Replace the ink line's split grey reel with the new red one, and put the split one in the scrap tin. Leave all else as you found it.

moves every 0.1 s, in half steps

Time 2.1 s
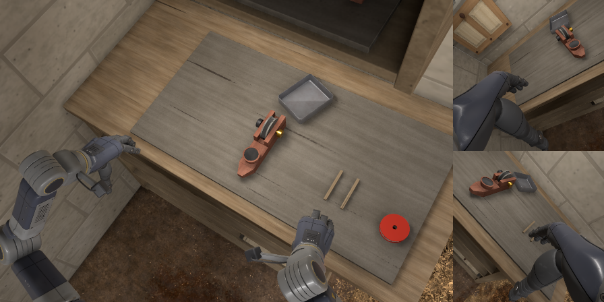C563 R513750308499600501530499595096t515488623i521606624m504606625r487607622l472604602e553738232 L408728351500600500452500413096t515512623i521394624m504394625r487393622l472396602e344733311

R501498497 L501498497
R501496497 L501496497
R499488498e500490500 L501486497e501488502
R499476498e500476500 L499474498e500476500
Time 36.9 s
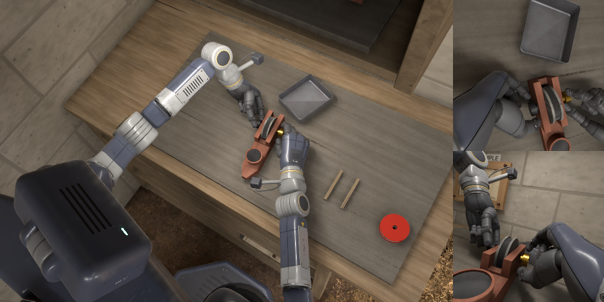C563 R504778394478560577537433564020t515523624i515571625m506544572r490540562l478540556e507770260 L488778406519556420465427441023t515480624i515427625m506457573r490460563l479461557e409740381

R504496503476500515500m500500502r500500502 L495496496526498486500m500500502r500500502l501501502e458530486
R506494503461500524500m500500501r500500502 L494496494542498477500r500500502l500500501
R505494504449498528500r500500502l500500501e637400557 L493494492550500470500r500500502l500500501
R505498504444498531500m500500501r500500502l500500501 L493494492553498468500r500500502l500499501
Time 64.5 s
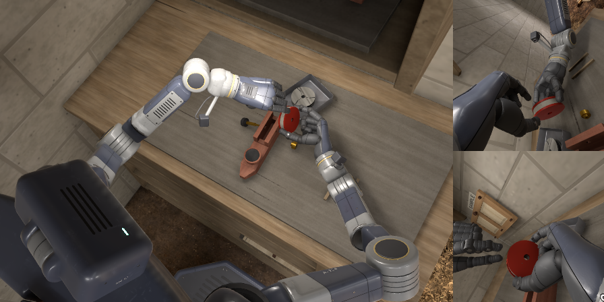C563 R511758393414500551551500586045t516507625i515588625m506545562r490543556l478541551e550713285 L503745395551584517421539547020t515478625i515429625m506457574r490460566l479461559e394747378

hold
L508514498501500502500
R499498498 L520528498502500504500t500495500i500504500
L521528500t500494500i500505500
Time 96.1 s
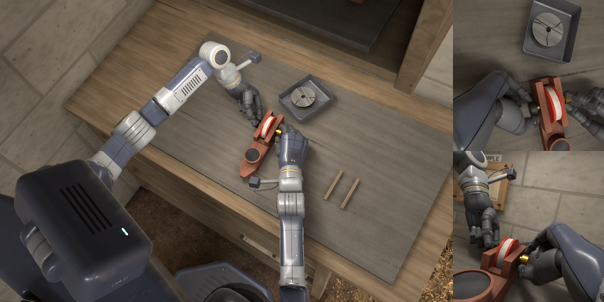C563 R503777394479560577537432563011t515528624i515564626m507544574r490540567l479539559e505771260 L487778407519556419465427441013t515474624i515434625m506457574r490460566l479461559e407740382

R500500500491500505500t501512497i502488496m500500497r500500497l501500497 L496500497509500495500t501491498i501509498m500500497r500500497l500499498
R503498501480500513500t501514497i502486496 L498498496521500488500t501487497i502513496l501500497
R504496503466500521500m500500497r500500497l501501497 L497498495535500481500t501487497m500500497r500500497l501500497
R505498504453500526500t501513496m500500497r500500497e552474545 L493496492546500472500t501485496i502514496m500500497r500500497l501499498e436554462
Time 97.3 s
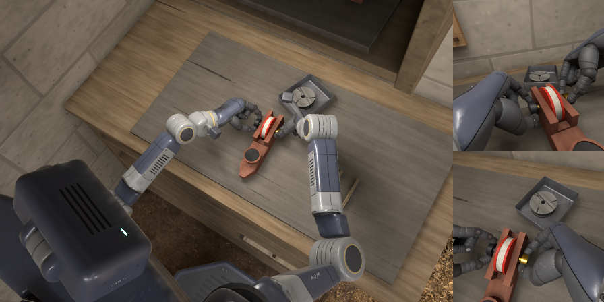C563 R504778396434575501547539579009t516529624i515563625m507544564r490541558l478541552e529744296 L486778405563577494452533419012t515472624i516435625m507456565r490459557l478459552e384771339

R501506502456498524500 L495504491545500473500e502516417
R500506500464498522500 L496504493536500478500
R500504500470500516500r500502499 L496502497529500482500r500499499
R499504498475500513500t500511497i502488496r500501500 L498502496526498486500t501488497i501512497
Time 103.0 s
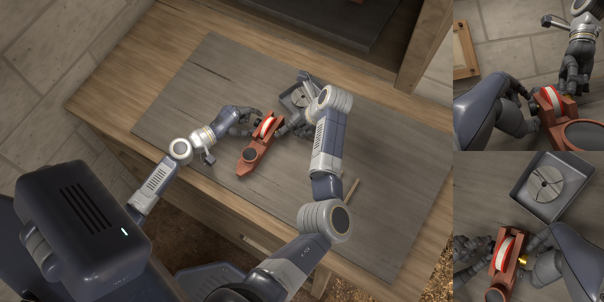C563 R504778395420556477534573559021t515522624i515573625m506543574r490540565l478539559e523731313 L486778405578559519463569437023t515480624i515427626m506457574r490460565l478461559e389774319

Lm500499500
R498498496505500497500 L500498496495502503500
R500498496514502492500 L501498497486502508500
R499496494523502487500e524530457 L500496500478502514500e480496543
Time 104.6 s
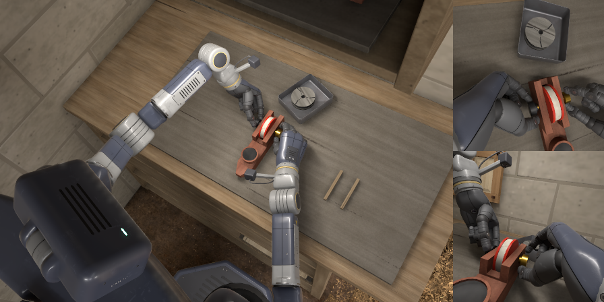C563 R503777394480565573545440566015t515526624i515568625m507543574r490540565l478539559e501772262 L487778407516562423457434438015t515475624i515433626m506456574r490460566l478461559e406741381

R497506495519500485500i500496500e463510491 Lt500501500i500504500
Ri500496500 Lt501497499i501506498
Ri500496500 Lt501491497i502511496m500500497r500500498l501500498
R499498498496500505500i500495500 L496500497505500497500t501485496i502515495r500500497
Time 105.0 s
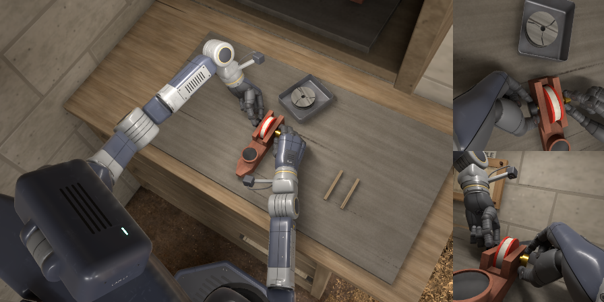C563 R503778394484560578541432561013t515525624i515563626m507543574r490540565l478539559e496773260 L487778407513556419461428443013t515474624i516436625m506456572r490460564l479460558e410738383

R502496499484500513500t501502500i500498500 L495498496517500489500m500500497l501500497
R504496503470500521500t501507499i501495498m500500499r500501499e567480522 L495496496530500479500m500500497r500500497
R505498504456500529500t501511498i501491497m500500497r500500497l501500497 L494496494542500472500m500500497r500500497l501500498
R503498505449500535500 L492496490550500466500m500500497l500500498
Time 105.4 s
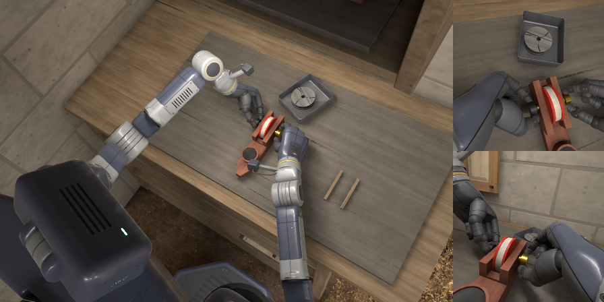C563 R503778394472574561552458575011t515527624i515562625m507543572r490540564l479539558e508769265 L487778407524572435450452428012t515473624i515436625m506456569r490460561l479460556e400746378

R505496504445500537500t501511497i502491497m500500497r500500497 L492496490554500461500m500500497r500500497l500500498
R506498506445500537500i502490497m500500497r500500497l501501498 L494498489554500461500e441570423
R506500506445500537500t501511497m500500497l501501498 L494498489554500461500m500500497r500499497l500499498
R505500504445500537500i501489497m500500497r500500497l500501498 L494500489554500461500
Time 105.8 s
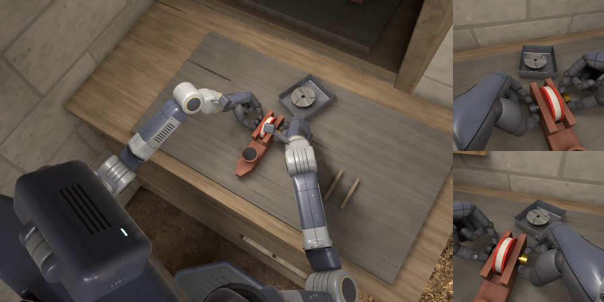C563 R503778395449581528557508582010t515527624i516562625m507544569r490540560l479540555e526756281 L487778406548582467443501418012t515473624i515436625m506456565r490459558l479460553e388762361

R505500504445500537500t501512497m500500497l500500498 L494502489555500463500m500500497l500499498
R503502505447498536500m500500497r500501497l500500498e518432579 L494502489553500464500m500499498r499499499
R503502505454498532500i502488496m500500497l500501498 L495502491546500468500
R502502504458500528500t501512497m500500497 L495504491541500471500e498518421
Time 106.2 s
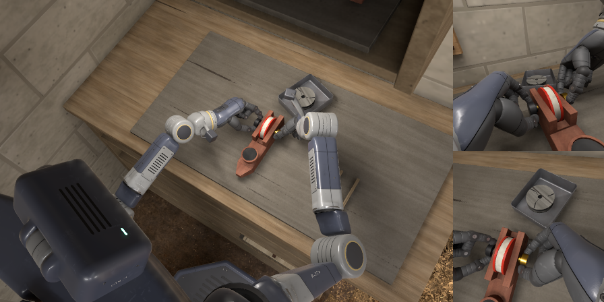C563 R504778395431572501550547573010t515528624i516562625m507544565r490541558l479540552e530742297 L487778405566575494447540425013t515473624i515436625m506455563r490458557l478459552e385772336

R501502502462500526500i502487496m500501498r500501499l500501499 L496504493537500473500r500499499l500499499e499512439
R501502502467500523500t501513497m500501498l500501499 L497504495533500477500
R500502500474500519500t501509498i501492498m500501499 L497504495529500482500t501491498i502509497
R499500498485500510500t500502500i500498500m500499501l500499500 L496502497517500489500t500498500i500502500l500501501
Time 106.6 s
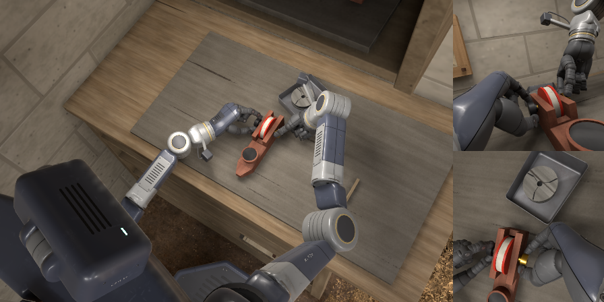C563 R504778395419556483538573556011t515528624i516562625m507545563r490541557l478542551e526734309 L486778405579560513458567439013t515473624i516436625m506455563r490458556l478458551e387774324

Rt500499500i500501500m500499501r500499500l500499501 Lt500501500i500499500r500501501
Rt500497500i500502500 L499498498502500499500t500502500i500498500
R498500496504500495500t500496500i501502500 L501498497497500504500t500503500i500497500
R500498496517500489500t500494500i500506500m500500501r500500501 L502498499485500510500t500505500i500493500m500500501r500500501l501500501
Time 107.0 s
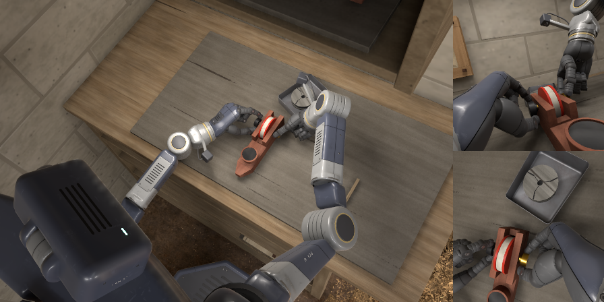C563 R504778395420558484540571558015t515524624i516566626m507544564r491541557l478541552e526733310 L486778405578562512457566438018t515476624i515432625m506455563r490459557l478459552e387774324

R499496494527500483500t500497500i500507499m500500505r500499502l501499504 L500496500473502517500m500501505r500502503l501501504e490496540
R498496492535500476500m500500506r499501505 L501494502465502524500t500502500m500500506r500501506e497494552
R498496492541500471500i499502500m499500506r500500504l500499502 L502494504459500529500m500500506l500501502e505488571
R498494492546502468500m499500505r500500503l500500502 L502496508454498532500m500500506r500501503l500500502
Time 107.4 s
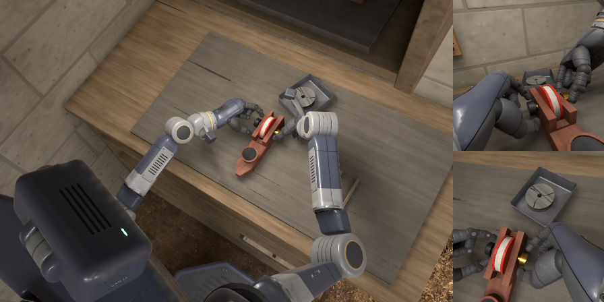C563 R504778395433574503551543574021t515522624i515572625m506543571r490540562l478540556e530742297 L486778405565576491446537424023t515479624i515427625m506455570r490460563l478460556e386773335

R494496489553500464500m500500504r500500502e501556422 L503496510448498538500m500501505r500500502
R493496488560500460500r500500502e484564413 L503498510439498543500r500500502
R492496489564500458500r500500502l500500502 L503498510435498545500r500500502l500500502
R490498490565500455500t500502500i500497500m500500501r500500503l501499503 L505500509435500545500t500498500i500503500m500500501r500500502l501501503
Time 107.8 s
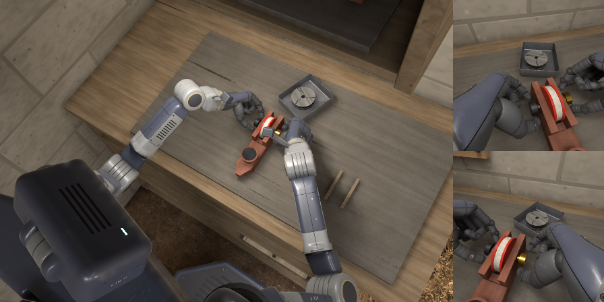C563 R504778394458581540557489582021t515522624i515572625m507543574r490540564l478540558e526757279 L487778407539580455444482419022t515479624i515427625m506456574r490460565l478460558e390762362

R490500490565500455500t500505500i500495500 L506502506438500545500t500496500i500505500
R491500491563500456500i500494500 L507502505440500544500i500505500
R493502492554500461500t500504500i500494500 L506502503446500539500t500496500i500505500
R493506492544500469500t500499500i500494500 L504502503456500531500t500497500i500505500
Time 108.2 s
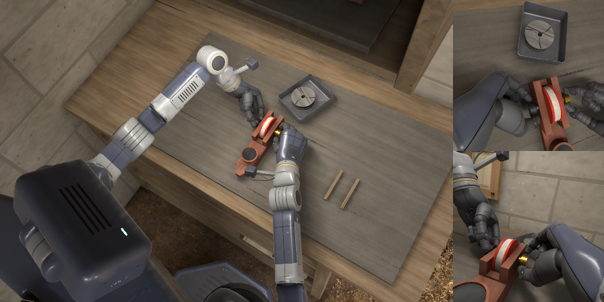C563 R503777394479568570547444568014t515526624i515566626m507543574r490540566l479539560e504771263 L487778407518564426455438436016t515475624i515432626m506456574r490460566l479461560e405744379

R494508494530500479500i501494500 L501502502472500520500t500497500i500505500
R498506496i501494500 Lt500497501i500501500
Rt500504500i500496499 Lt500498500i500505499
R501500497498500501500t501509498i501491497m500500498r500500498l500501498 L496500497504500498500t501492498i501510497m500500498r500499498l500499498
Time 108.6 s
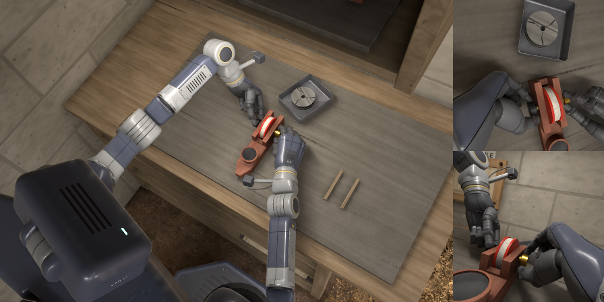C563 R503778394485560579541432560013t515525624i515562626m507543574r490540566l479539560e496773260 L487778407513556418461427444014t515474625i515434626m506456574r490460566l479461560e412738382

R500500500489500508500t501514497i502487495m500500497r500500497l500500497 L496500497511500492500t501487496i502515495m500500497r500500497l501500497
R503496501477500517500t501514497i503485495m500500497l501500497 L495498496524500485500i502515495m500500497r500500497l501500497
R504496503463500525500t501514497i503485495m500500497r500500497l501500497 L494496494537500475500t500486496i502515495m500500497r500500497l501500497
R505496504452500533500t501515496i502485495m500500497r500500497 L493496492548500467500i502515496m500500497r500500497
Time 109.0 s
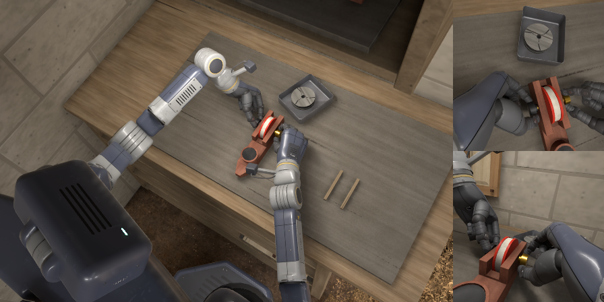C563 R503778394475572565550453572010t515527624i517561625m507544570r490540562l479539556e506770264 L487778407522570432451447430012t516473624i515436625m507456570r490460562l479461556e404746378

R505496504447500536500m500500497l500500498e614438565 L492496490552500462500i502514496m500500497r500500497l500500498e431570442
R506498506445500537500m500500497r500500497l500500498 L492496490552500462500m500500497r500500497l500500498
R506500506445500537500 L492498490552500462500
R506500506445500537500m500500497r500501497l500501498 L492500490554500461500m500500497r500499497l500499498
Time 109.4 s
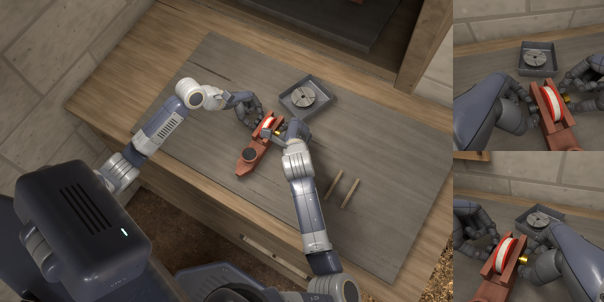C563 R503778395452582532557501582010t515527624i515561625m507544567r491540559l479539554e527756278 L487778406544581463443494418012t516473624i515436625m507456567r491460559l479461553e391761363

R506502506445500537500 L492502490555498463500
R505502504445500537500m500500497l500501498 L494502489555498463500m500500497l500499498
R505502504449498535500m500501498r499501498 L495502491551500465500r499499499l500499499
R502502504454498532500 L493504492546500468500e494522410
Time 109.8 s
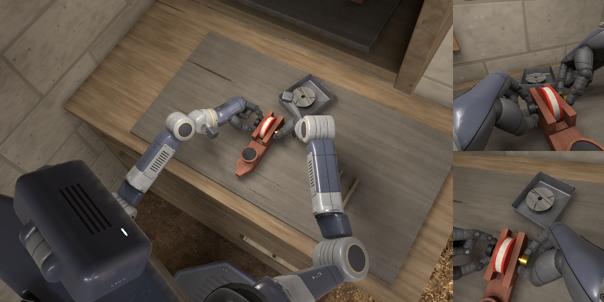C563 R504778395433574504551543574010t515527624i515561625m507544564r490541557l479540552e531743295 L487778405564577491446536423012t515473624i515436625m507456564r490459557l479459552e387772338

R501502502459500529500 L494504494543500470500m500499499r499498499l500499499e497512429
R501502502465500524500m500501499r500502499l500501500 L494504494536500474500
R500502500470500521500t500511497i502488496r500501500 L495504496531500478500t500489498i502512497
R500502500480500513500t500504499i501495499 L496502497522498486500t500496499i501505499r500501500
